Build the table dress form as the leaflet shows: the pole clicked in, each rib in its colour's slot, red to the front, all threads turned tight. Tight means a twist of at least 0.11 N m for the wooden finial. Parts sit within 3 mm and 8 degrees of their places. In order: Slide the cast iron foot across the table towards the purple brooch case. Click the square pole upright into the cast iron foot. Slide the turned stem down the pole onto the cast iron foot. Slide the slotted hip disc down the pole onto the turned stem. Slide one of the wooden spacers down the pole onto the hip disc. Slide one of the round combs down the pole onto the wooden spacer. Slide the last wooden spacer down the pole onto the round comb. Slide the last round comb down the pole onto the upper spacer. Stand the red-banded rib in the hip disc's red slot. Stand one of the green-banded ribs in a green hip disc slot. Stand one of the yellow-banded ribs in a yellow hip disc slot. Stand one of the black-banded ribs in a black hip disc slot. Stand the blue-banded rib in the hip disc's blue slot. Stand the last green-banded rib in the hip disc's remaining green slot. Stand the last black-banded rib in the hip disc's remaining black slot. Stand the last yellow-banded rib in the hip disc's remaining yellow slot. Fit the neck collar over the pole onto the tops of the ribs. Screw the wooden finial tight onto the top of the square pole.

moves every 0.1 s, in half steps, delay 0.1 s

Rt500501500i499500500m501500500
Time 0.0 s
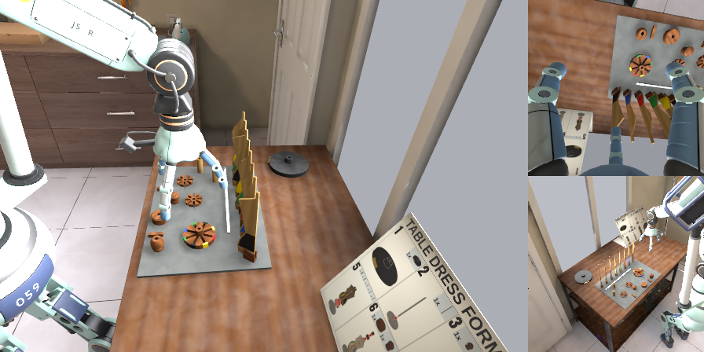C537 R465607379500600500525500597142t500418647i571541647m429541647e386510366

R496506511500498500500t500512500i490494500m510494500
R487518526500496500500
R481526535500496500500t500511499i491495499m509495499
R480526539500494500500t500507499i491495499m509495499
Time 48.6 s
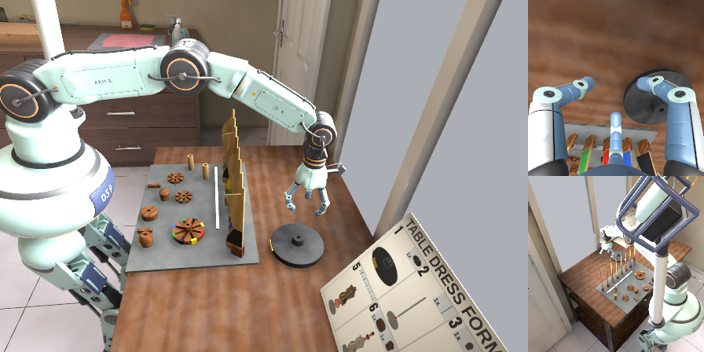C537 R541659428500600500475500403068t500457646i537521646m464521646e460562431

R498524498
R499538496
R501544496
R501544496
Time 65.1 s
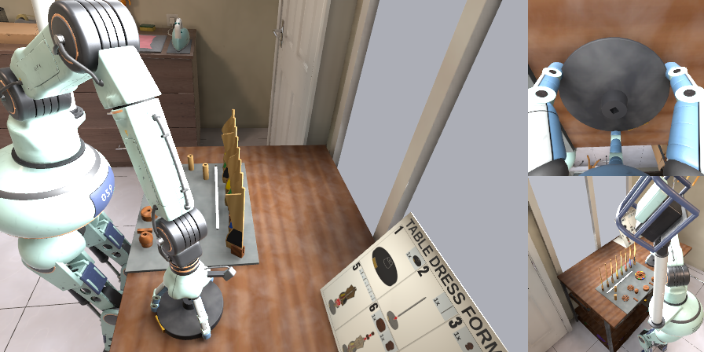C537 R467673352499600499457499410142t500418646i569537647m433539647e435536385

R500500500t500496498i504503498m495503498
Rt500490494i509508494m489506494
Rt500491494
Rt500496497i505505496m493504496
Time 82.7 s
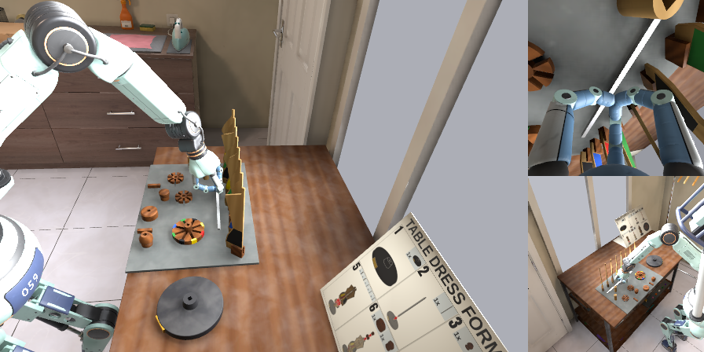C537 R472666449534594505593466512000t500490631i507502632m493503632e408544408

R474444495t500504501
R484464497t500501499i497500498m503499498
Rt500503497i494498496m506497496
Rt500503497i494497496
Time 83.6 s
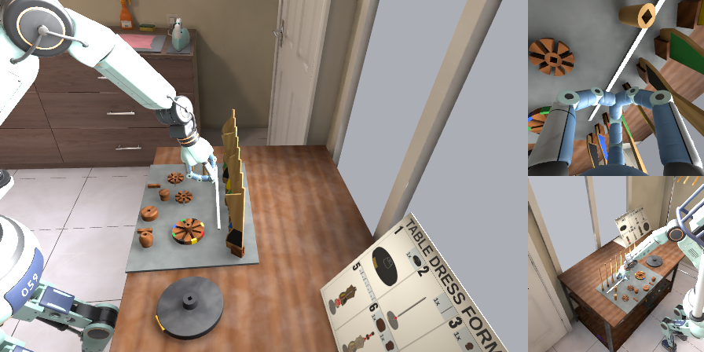C537 R468657449534594505593466512000t500491633i507503634m493503634e402537405

R508520500500498500500t500490501i509506500m490506500
R508520500t500494500m493504500
R508520500
R508518500
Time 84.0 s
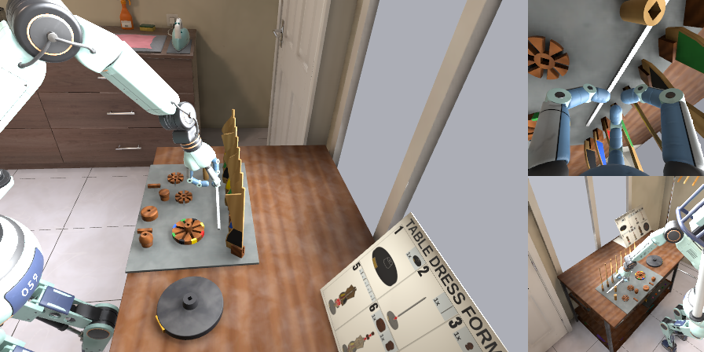C537 R470662449534594505593466513020t500481633i515509633m484509633e405540406

R508518500
R504514499
hold
hold
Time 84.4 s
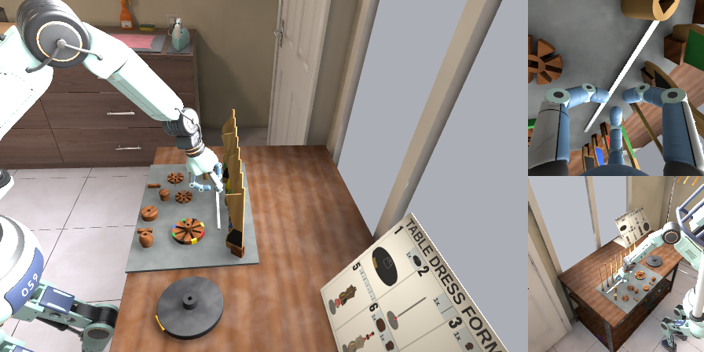C537 R471665449534594505593466513021t500481633i516509633m484509632e406542407

R506514501
R512530502
R512530502
R508522502
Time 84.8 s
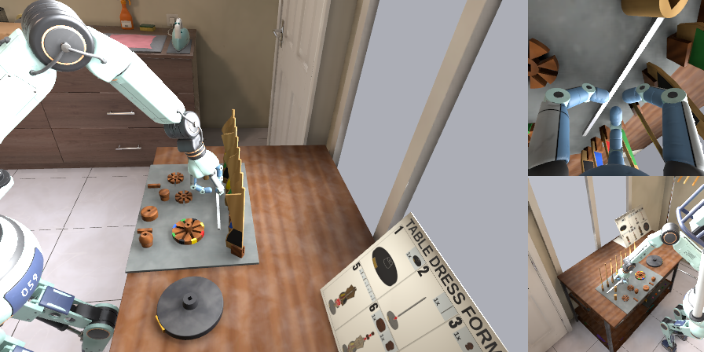C537 R473668449534594505593466513021t500481633i516509633m484509632e408545408

R506518501
R506518501
R504512501
hold
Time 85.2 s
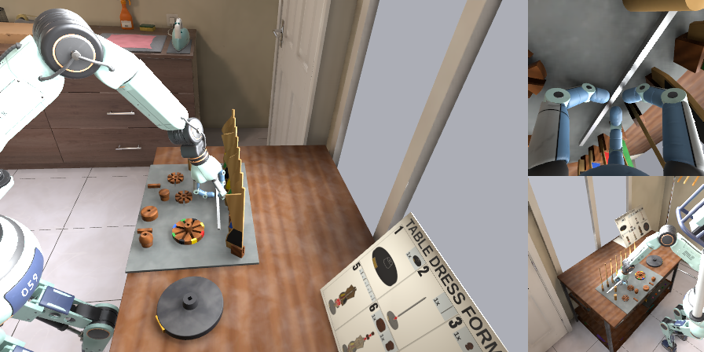C537 R474672449534594505593466513021t500481632i516509633m484509632e410548409

hold
Rt500501501i498499499m501500500
Rt500505501i495497500m504498500
hold
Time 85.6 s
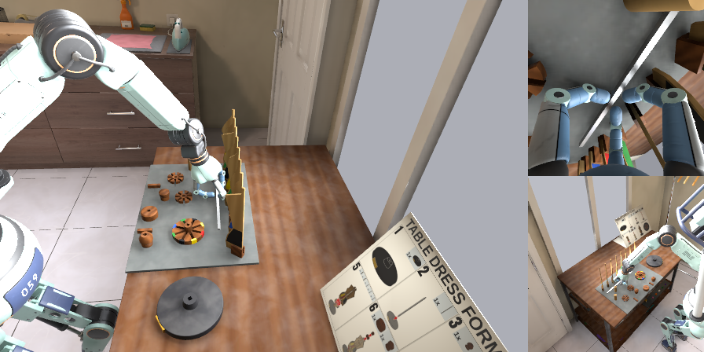C537 R474673449533594505593466513020t500482632i515509633m484509632e410548409

Rt500505500i496498500m504498500
Rt500505500i495497500m504498500
R502504498t500504500m504498500
Rt500499500i496498500m504497500
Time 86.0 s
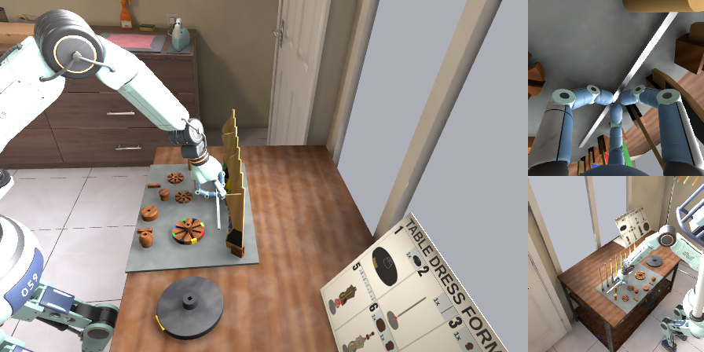C537 R474673449534594505593466513009t500487633i510506633m489507632e410548409

Ri496497500m504497500
Ri496497500m504497500
Ri496497500m504498500
Rt500501500i498499500m502499500
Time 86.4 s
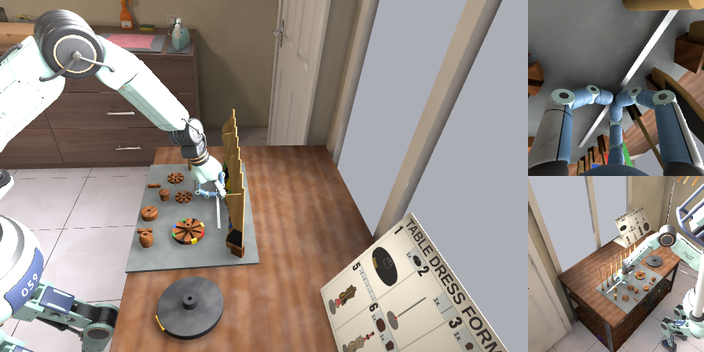C537 R474672449534594505593466513004t500486633i507504633m493504633e410548409

Rt500503499i497498498m503499498
Rt500505497i494497496m505497496
Rt500507496i493496494m507496494
hold
hold
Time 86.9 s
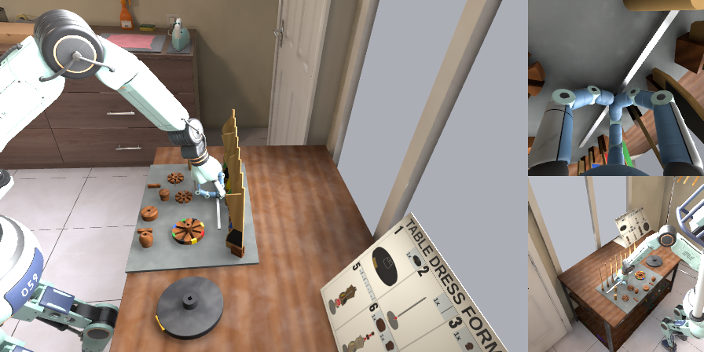C537 R474673449534594505593466513001t500488632i506503631m494502631e410548409

Rm506498497
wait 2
R496502499
R490502498
R486502497
R484502499i493497496m506498497
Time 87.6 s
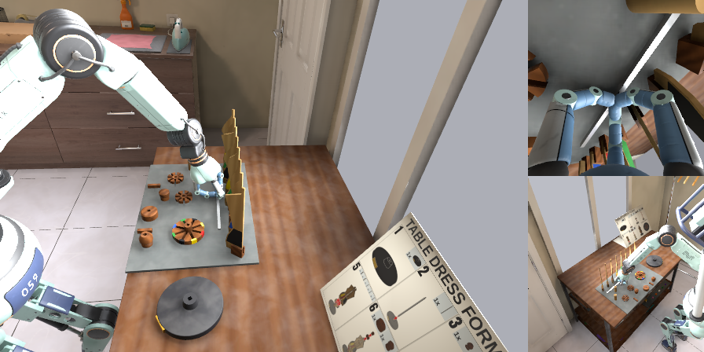C537 R473673449534594505593466513000t500490631i506502631m494502631e410548409

R486500499t500503502i498500502m502500502
R486500499
Rt500504501
Rt500502498i497499498m502499498
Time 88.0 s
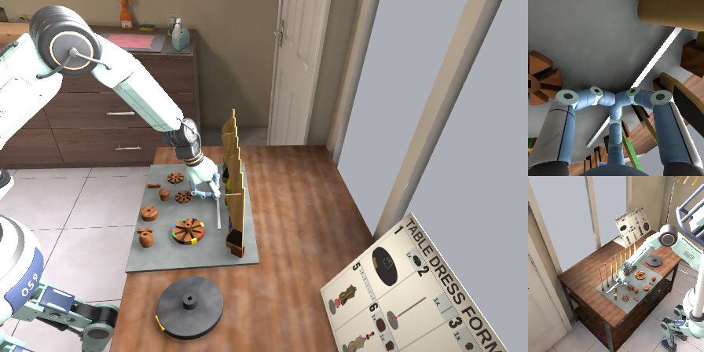C537 R470673449534594505593466513000t500491634i506503634m494503634e409546409

Rt500504497i494496496m506497496
Ri495497496m505497497
Ri495497497
R500500500
Rm504498497
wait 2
Rt500503498i496497497
Rt500499498i501500497m499500498
Rt500493499i507504498m493504499
Rt500489500i511506499m489506499
Rt500489501m490506501
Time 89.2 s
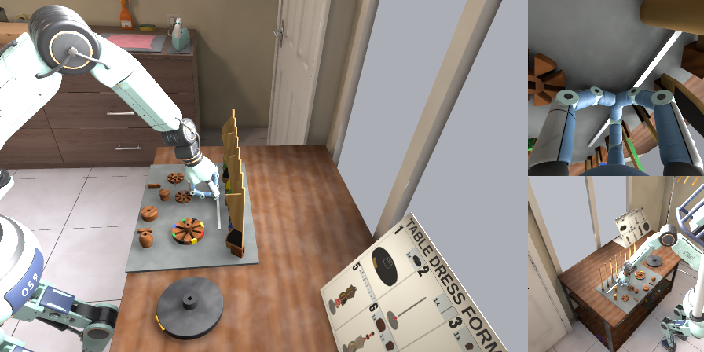C537 R470673449534594505593466513005t500489632i509505632m491505632e408546409

Rt500491501
Rt500493501
Rt500493501
Rt500494502i500501500m501500500
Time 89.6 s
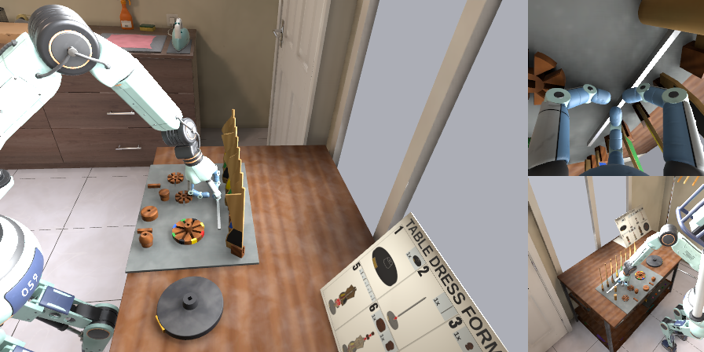C537 R470673449534594505593466513022t500482631i517509632m483509633e408546409

Ri499500500m501500500
Rt500494503
Rt500494504
hold
R498502498
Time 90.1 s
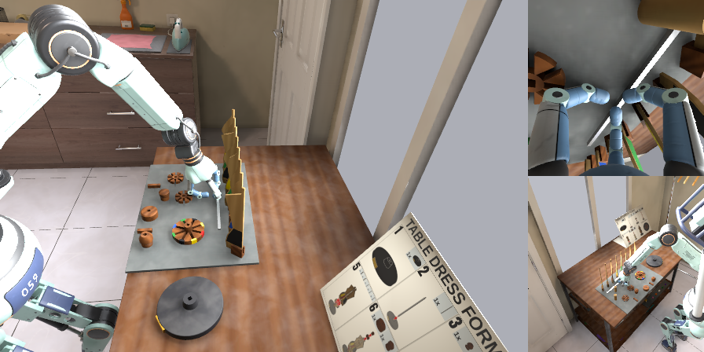C537 R470672449533594505593466513022t500481631i516509632m484509633e408546409

R498496500498498502500t500495504
R500488502497500504500
R501482506498500512500t500499501
R500482508498500522500t500503498
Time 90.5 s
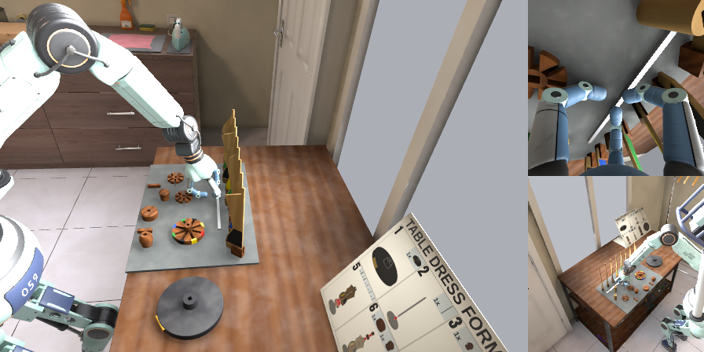C537 R469670449529596503595471514025t500476635i516509632m484509633e408545409

R500484510497500528500t500504498
R498486512497500526500t500504498
R498492508499500516500
R500498502
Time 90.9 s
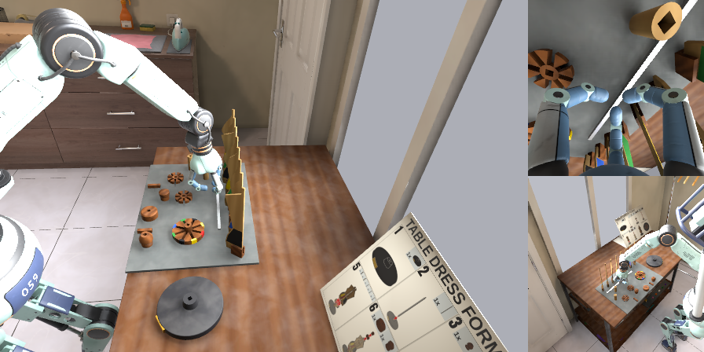C537 R469667451512599502598488514022t500481633i516509632m484509633e410548409

R500500500
hold
R500500498500496500500t500493500i507504500m494504500
R497500493498482502500t500485503i517510507m483510507
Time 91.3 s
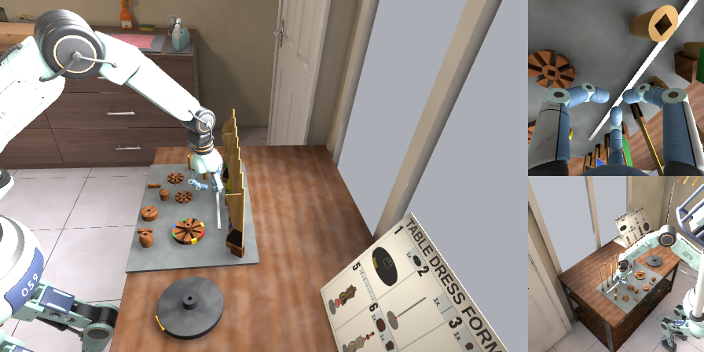C537 R468667451512599502598488515024t500480633i517510632m483510633e410548409

R494498487497468504500t500482507m484509507
R493498484497460504500
R491498484497460504500
R491498486497462504500
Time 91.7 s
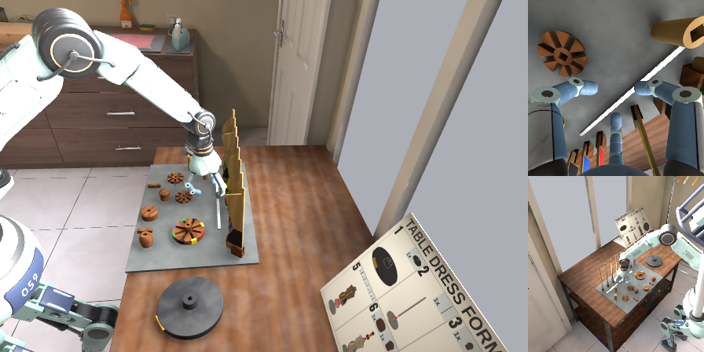C537 R467667448509600502591491542059t500462640i532519639m468519640e410546407

R493496486497462504500t500498501
R493498484497462504500t500500499
R493498484497462504500t500500499
R491498484497460505500
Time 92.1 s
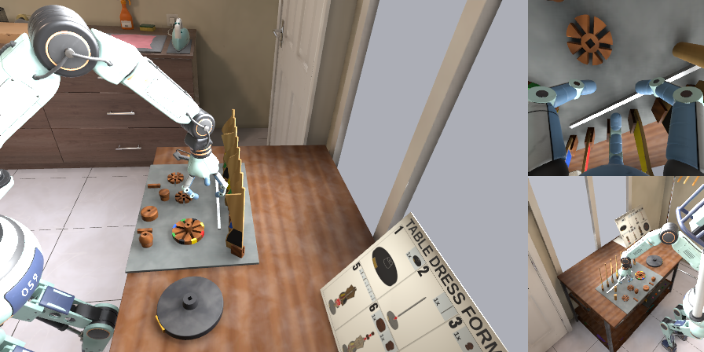C537 R465666445506600503575494566060t500462639i533519639m467519640e410545405

R491498486495460505500
R493498486495460503500
R493498486497462504500
R493498484497462504500
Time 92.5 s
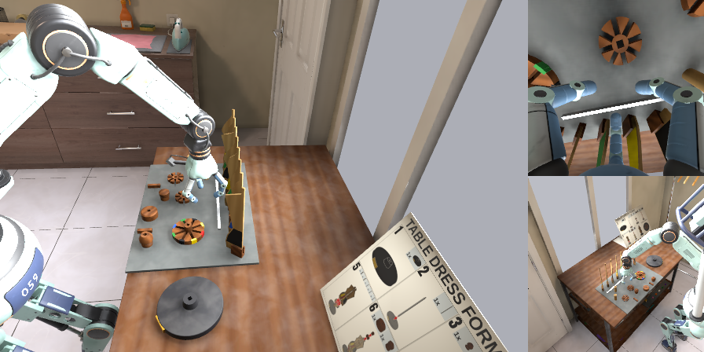C537 R463666442502600501552498586060t500462639i533519639m467519640e410544404

R498498487497466504500
R509500494498480502500
R520502500
R526502503
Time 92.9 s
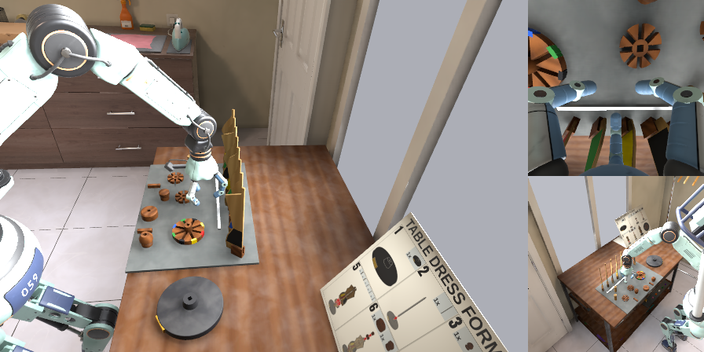C537 R465666440500600500537500593060t500462639i533519639m467519640e411545404

R524502503
R514502503
R504500501500500500500
R500500500
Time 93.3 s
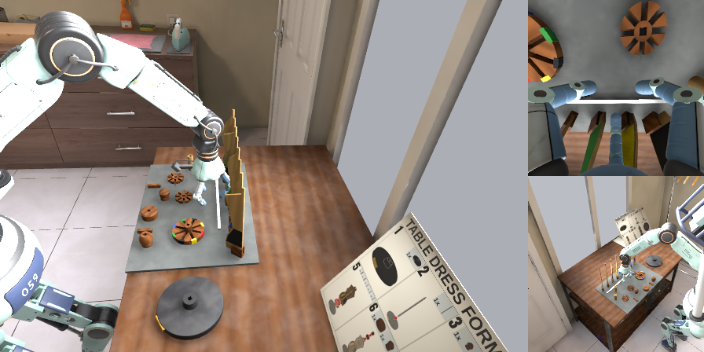C537 R468666440500600500537500593060t500462639i533519639m467519640e413547404

hold
R500502500
R502510500
R504518501
R504520501
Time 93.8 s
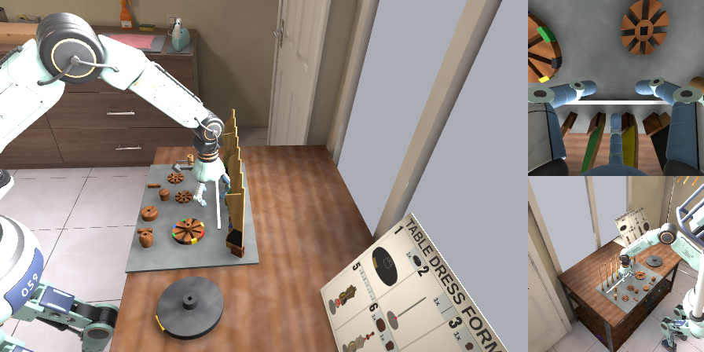C537 R469668440500600500537500593060t500462639i533519639m467519640e414549404

R502518500
R500516500
R500516500
hold
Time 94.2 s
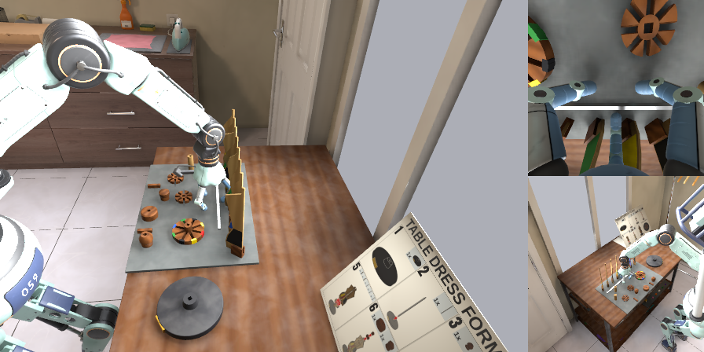C537 R469672440500600500537500593060t500462639i533519639m467519640e415551405

hold
hold
R494500501500508500500
R485500501500514500500
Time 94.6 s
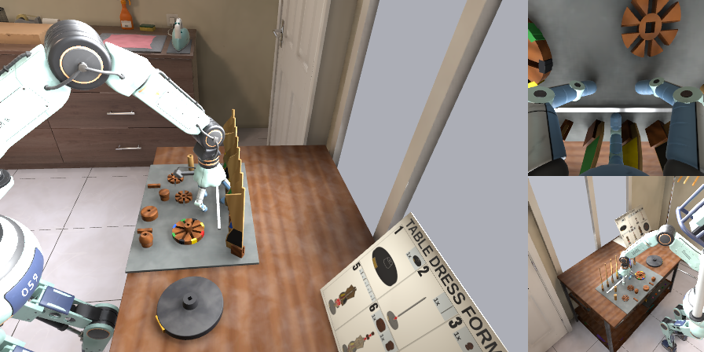C537 R469672440500600500538500592060t500462639i533519639m467519640e415551405

R483500503500516500500
R481500502500516500500
R483500505500516500500
R483500503500514500500
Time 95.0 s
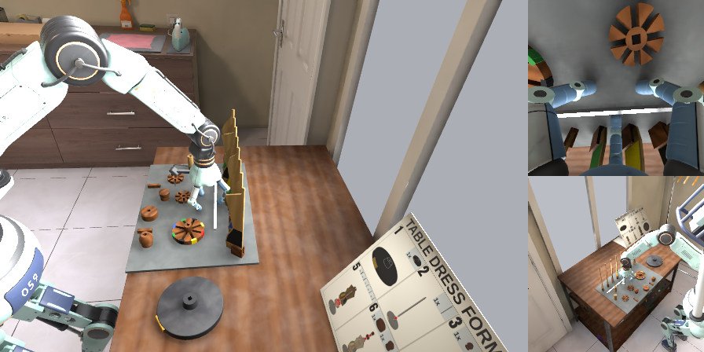C537 R465672441500600500550500586061t500462639i533519639m466519640e413549406

R485498503500514500500
R487494502500512502500m502500499
R494484501
R500476500500502500500t500503499i495497493m501500500
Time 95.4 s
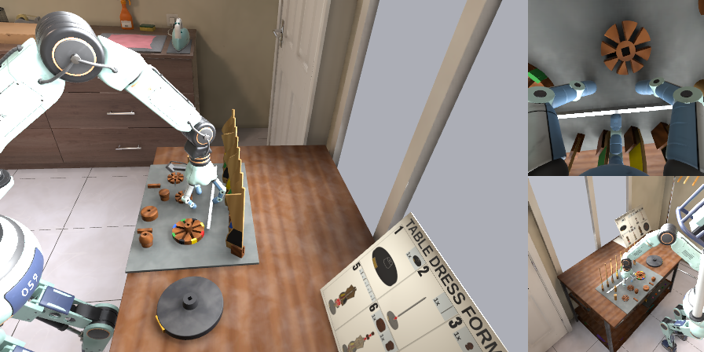C537 R462671442500600499557501582060t500462639i533519639m467519639e412547406

R500472500t500512493i489494493
R500474502502506500500
R503484507502518498500i491495498
R506494509503528496500
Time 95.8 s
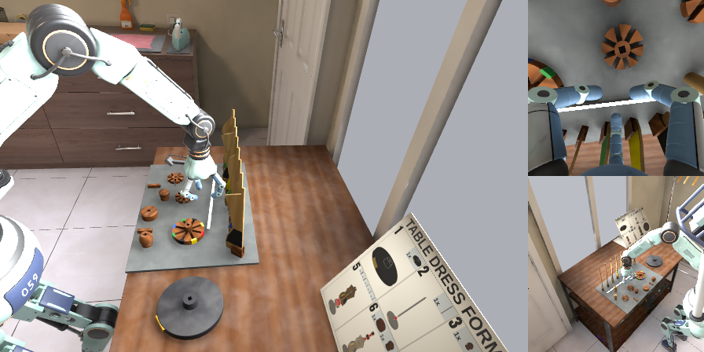C537 R462666442501600500563499578045t500473633i523513633m467519640e410544404

R508500510503532495500t500502500i496497500
R508500510503534495500t500503500i496497500
R508500512501534496500t500504500i497498500
R508502512501534496500t500506500
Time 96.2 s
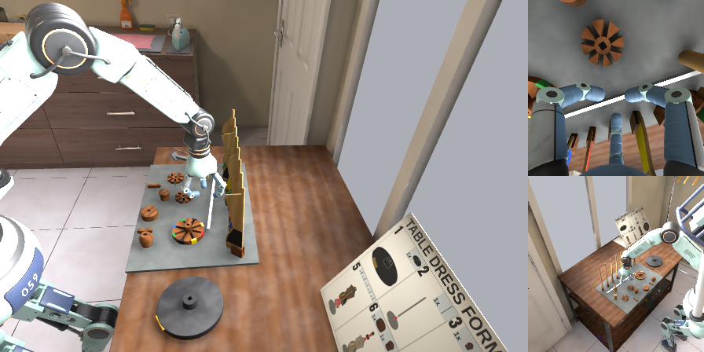C537 R464665444504600501580496560039t500476632i518510633m467519640e410545405

R508502510503534495500t500503499i499499498m503498499
R508502510503534495500t500502500i499500500m504497494
R508500510503534495500t500501500m510494493
R508502512503536495500t500501501i500500501m509494495
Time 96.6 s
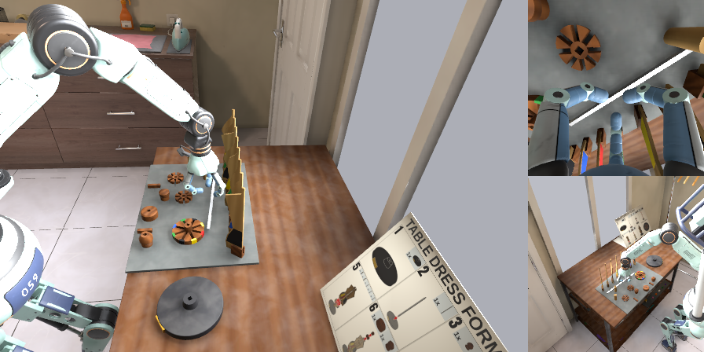C537 R466666447509600502593491537032t500480632i516510632m472516635e409545406

R508502512503534496500m509495498
R508502512503534496500t500501500
R508500510503534495500m505497499
R508500510503532495500t500499500i499499500m502499499
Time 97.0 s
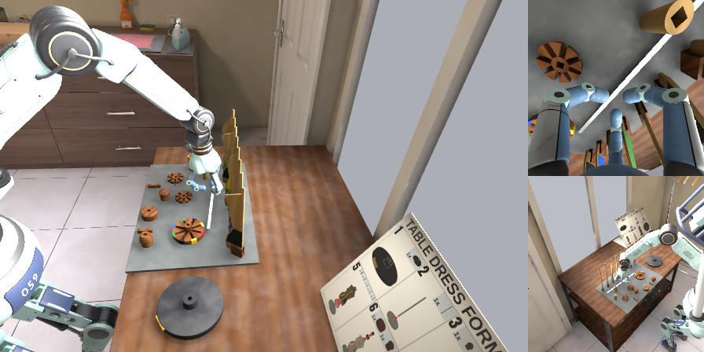C537 R468666449512599501598488514025t500481633i517509632m480512633e410546408

R505500507501520496500t500502499i496498498m504498498
Rt500500499i499499499m501499499
R500500500500500500500t500502499i497498498m504498498
Rt500499501i502501501m501500501
R500500498
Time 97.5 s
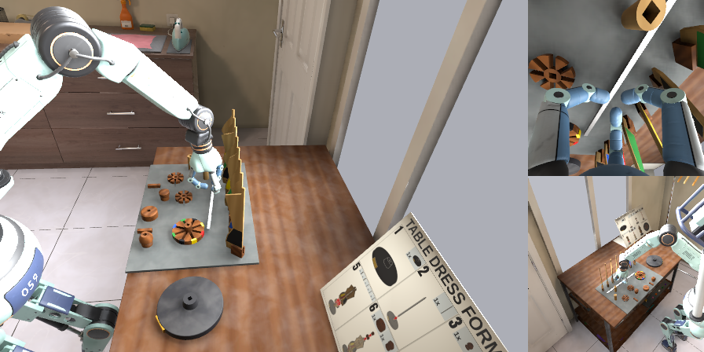C537 R469666450514599500599486502019t500482632i514508631m484509631e409547409

R501506496500498502500t500499501
R502510492499496504500
hold
R500502498
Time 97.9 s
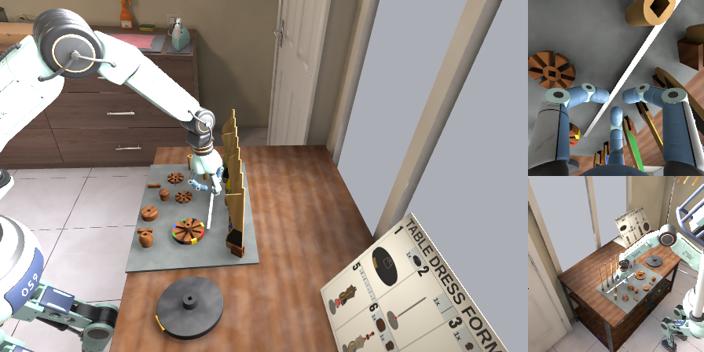C537 R469667449512599500599488504022t500481633i516509632m484510633e410548408

hold
hold
R502514500
R502528500
R504530501
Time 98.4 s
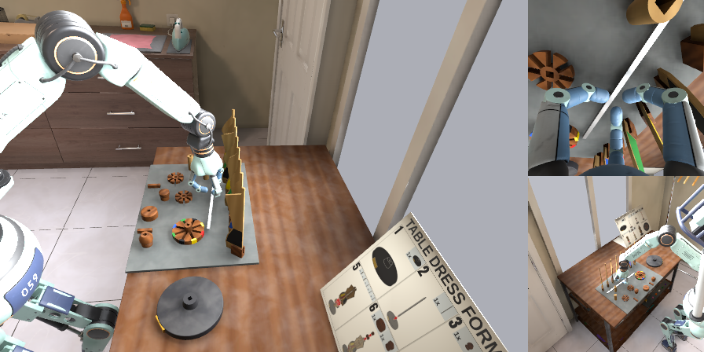C537 R469671449512599500599488504022t500481633i516509632m484510633e411549409

R504522501
hold
R498504498i501501501
hold
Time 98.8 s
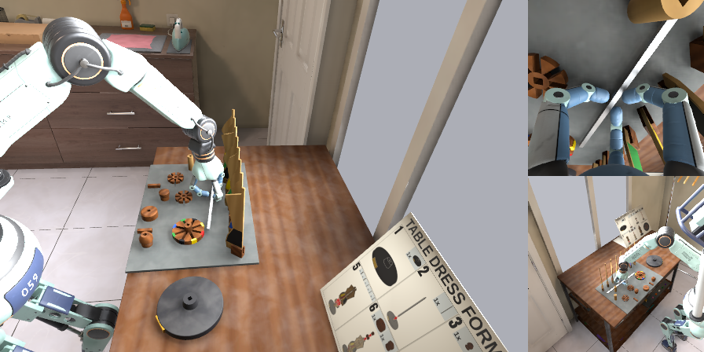C537 R469673449512599500599488504022t500481633i516509631m484510633e412551410

Ri501501502
R500504500t500505500i497499502m504497500
Ri497499501
Rt500505500i497499501m504497500
Rt500504500i496498501m505497500
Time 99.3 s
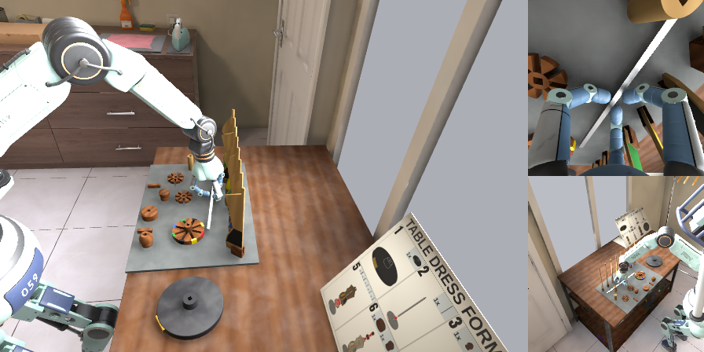C537 R470673449513599500599487504016t500485633i515508632m486509633e412551410

Rt500504500m505497499
Rt500504500m505496499
Rt500504500i497499501m505496499
Rt500499500i497498501m505495499
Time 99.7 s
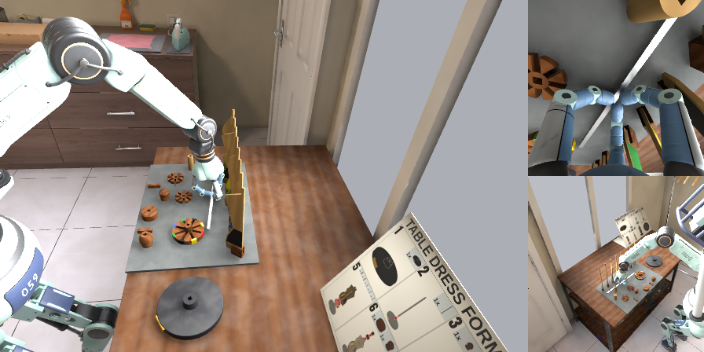C537 R470673449512599500599488504010t500489633i512507632m490508634e412551410

Ri496498501m506495498
Rm506494498
Ri496498501
Ri496498501
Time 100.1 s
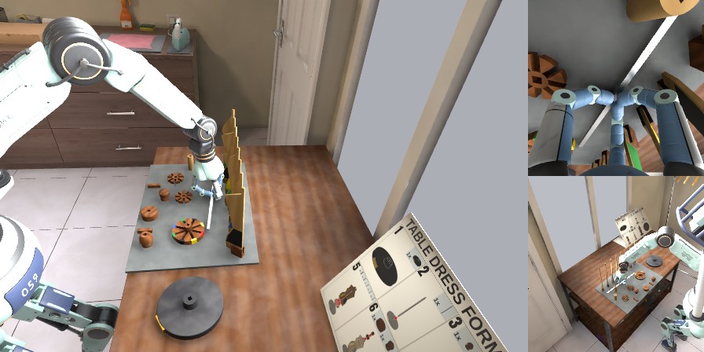C537 R470673449513599500599487504006t500487633i508504632m493507635e413551410

hold
Ri496498501
Rt500503498i498499499m505495495
Rt500504497i497499497m507494493
hold
Rt500504498i497499498m508493494
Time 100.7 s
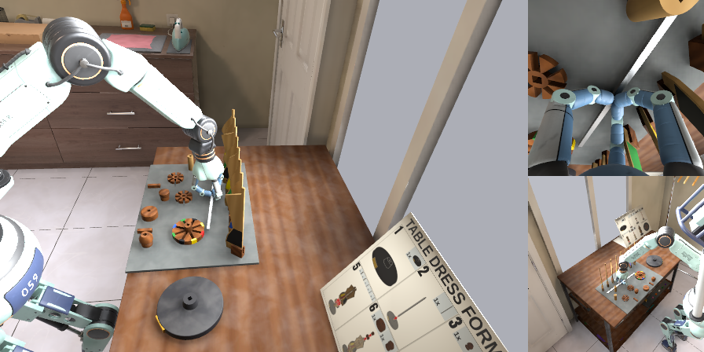C537 R470673449512599500599488504003t500488632i506503631m493507635e413551410

Rt500504498i496499498m508492494
Rt500505498i496498498
Rt500505497i495498497m509491492
hold
Rt500502498i500501499m505494494
Rt500496500i507506501m496499497
Rt500491501i513508503m490503499
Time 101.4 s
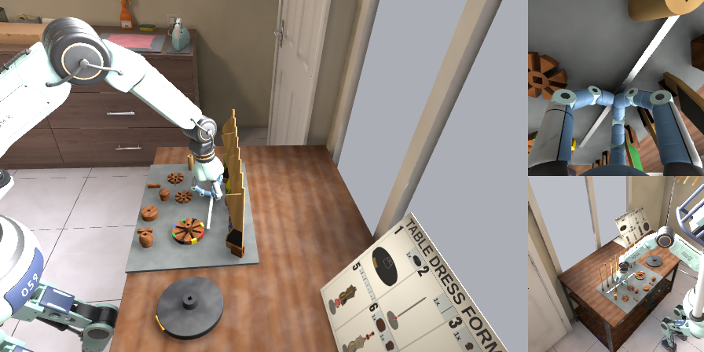C537 R470673449512599500599488504003t500488631i506502630m493508633e413551410

Rt500490502i512508503m488503499
Rt500494501i512507504m488503501
Ri510506503m495501500
Ri509505504
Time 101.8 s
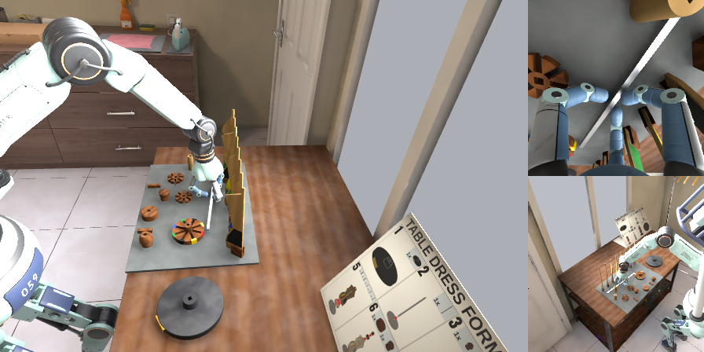C537 R469673449512599500599488504024t500479633i515509630m481511633e413551410

Ri508505504m501500500
Ri507504504
Ri499499500
Ri496498499
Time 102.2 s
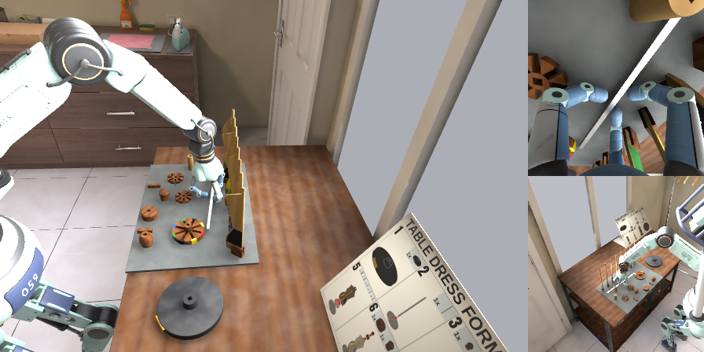C537 R469674449512599500599488504029t500479633i522513634m482511633e413551410

hold
hold
R500490500
R500482500
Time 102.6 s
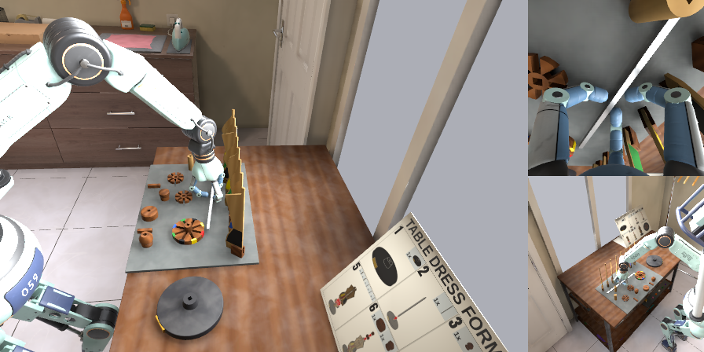C537 R469673449512599500599488504026t500479633i518511633m482511633e412551410

R501484494
R504490491502500502500
hold
hold
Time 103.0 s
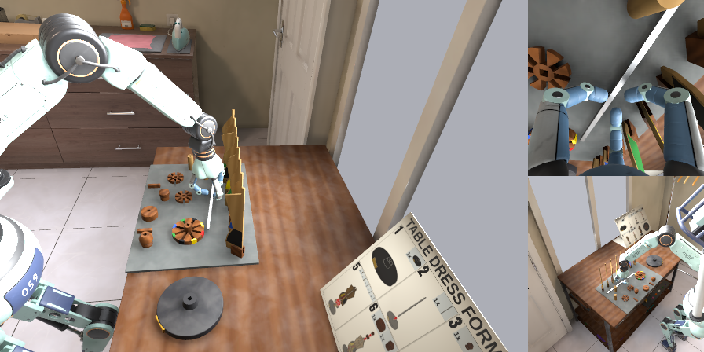C537 R470670448511599501599488504026t500479633i518511633m482511633e412549409

hold
R502512498
R502524498
R502518500
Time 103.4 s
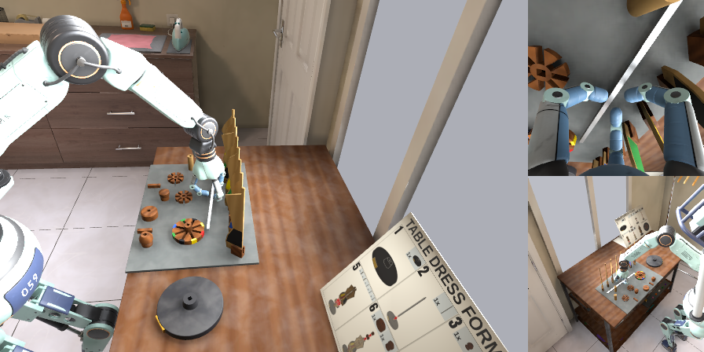C537 R470673448511599501599489504026t500479633i518511633m482511633e413551409

hold
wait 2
R500502500
R500504500
hold
